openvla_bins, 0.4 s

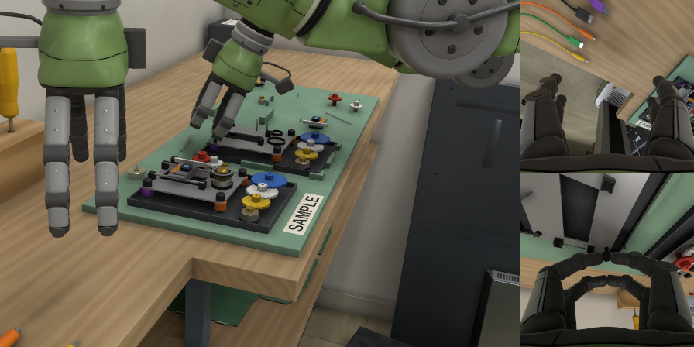R -89 -67 956, -47 82 33, 4 40 -92, 8, tips 18 -12 130, 18 12 130, -18 5 131, -18 -7 130. L -149 6 546, -6 91 40, -15 -40 90, 126, tips 18 74 147, 18 -74 147, -18 -74 147, -18 74 147. Base. Camera 374, 6 -92 -40

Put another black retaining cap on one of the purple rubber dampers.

129 130 124 131 76 104 0 128 128 128 128 128 128 128 128 128 128 128 128 128 128 128 128 128 128 255 128 128 128 128 128 128 128 128 128 128 128 128 128 128 128
